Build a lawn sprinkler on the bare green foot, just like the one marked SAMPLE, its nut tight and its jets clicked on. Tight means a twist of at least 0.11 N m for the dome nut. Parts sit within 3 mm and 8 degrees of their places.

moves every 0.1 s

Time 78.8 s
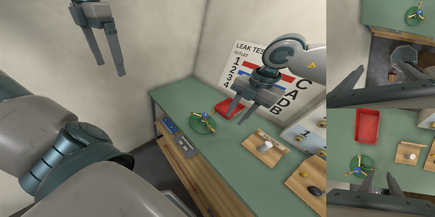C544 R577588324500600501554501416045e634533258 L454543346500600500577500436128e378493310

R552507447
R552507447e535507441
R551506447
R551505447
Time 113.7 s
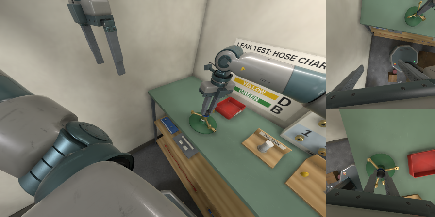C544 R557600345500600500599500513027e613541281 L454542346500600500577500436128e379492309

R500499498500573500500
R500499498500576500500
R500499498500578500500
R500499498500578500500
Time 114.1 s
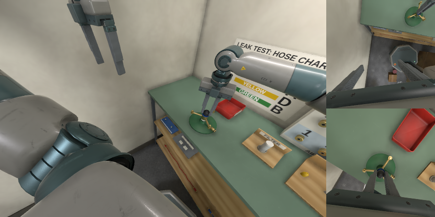C544 R557600344500600500585500447027e613539280 L454542346500600500577500436128e379492309

R500499498500578500500
R500499498500578500500
R500499499500578500500
R500499499500578500500
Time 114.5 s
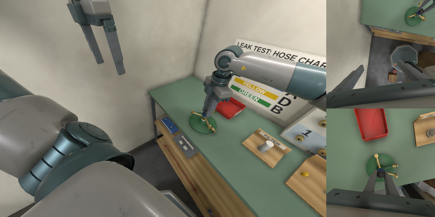C544 R557600344500600500518500402027e613537280 L454542346500600500577500436128e379492309

R500499499500578500500
R500499499500578500500
R500499499500578500500
R500499499500578500500
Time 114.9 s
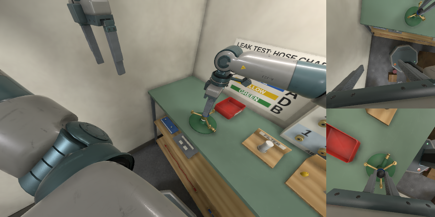C544 R557600345500600500431500428027e612535280 L454542346500600500577500436128e379492310

R500499499500578500500
R500499499500578500500
R500499499500578500500
R500499499500578500500
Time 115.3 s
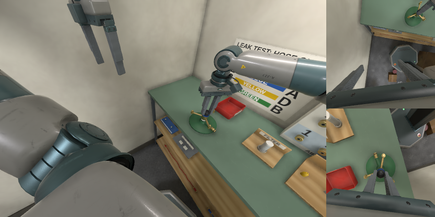C544 R557600345500600500400500503027e612532280 L454542346500600500577500436128e379492310

R500499499501578500500
R500499499501578500500
R500499499501578500500e496485499
R500499499500578500500
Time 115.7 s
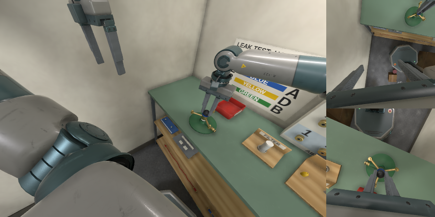C544 R557600345500600500435500576027e611528279 L454542346500600500577500436128e379492310

R500499499500578500500
R500499499500578500500
R500499499500574500500
R500499499500555500500
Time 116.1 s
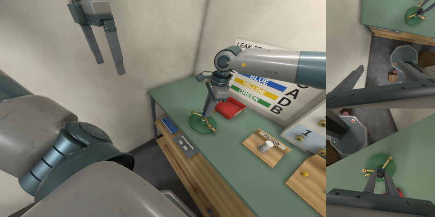C544 R557601345500600500513500599027e610523279 L454542346500600500577500436128e379492310

hold
hold
hold
hold
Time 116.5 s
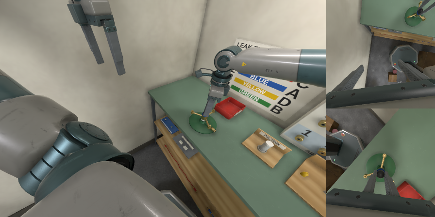C544 R557601345500600499539501592027e609522279 L454542346500600500577500436128e379492310

hold
R500499499501500500514
R500499499500500500510
hold
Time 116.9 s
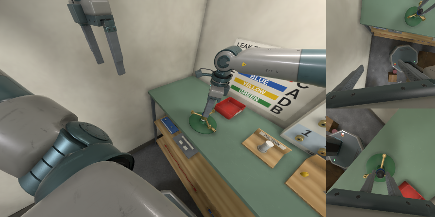C544 R557601345500600500539500592037e609522278 L454542346500600500577500436128e379492310

R501499498
R501499498500496500500
R501499498501477500500
R500499498501454500500
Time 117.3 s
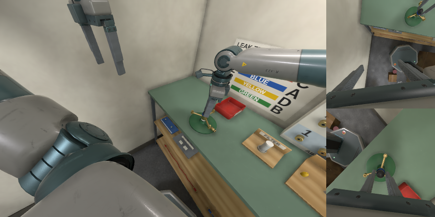C544 R557601345500600500534501594037e610522278 L454542346500600500577500436128e379492310

R500499499501436500500
R500499499500427500500
R500499499500424500500
R500499499500423500500
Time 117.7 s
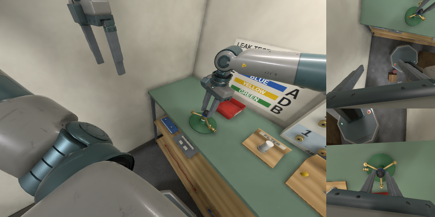C544 R557601345500600500464500593037e611526279 L454542346500600500577500436128e379492310

R500499498500422500500
R500499499501422500500
R500499498501422500500
R500499499501422500500
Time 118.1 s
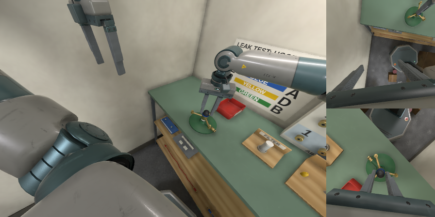C544 R557601344500600500403500526037e612531279 L454542346500600500577500436128e379492310

R500499499500422500500
R500499499500422500500
R500500499500422500500
R500499499500422500500
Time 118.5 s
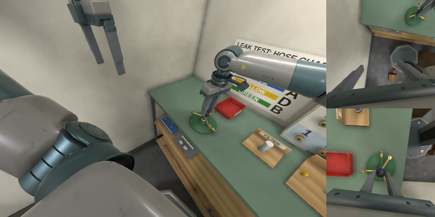C544 R557600345500600500416500446037e612534280 L454542346500600500577500436128e379492310

R500500498500423500500
R500499498500423500500
R500499498500422500500
R500499498500422500500
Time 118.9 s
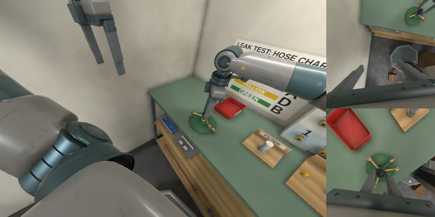C544 R557601344500600500484500401037e613537280 L454542346500600500577500436128e379492310

R500499499500422500500
R500499499500422500500
R500499499500422500500
R500499499500422500500
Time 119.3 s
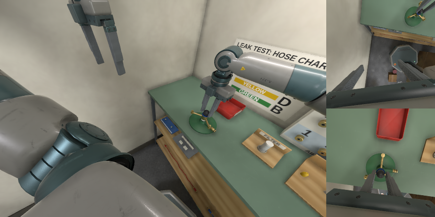C544 R557601345500600500562500422037e613539281 L454542346500600500577500436128e379492310

R500499499500422500500
R500499498500422500500
R500499498500422500500
R500499498500426500500
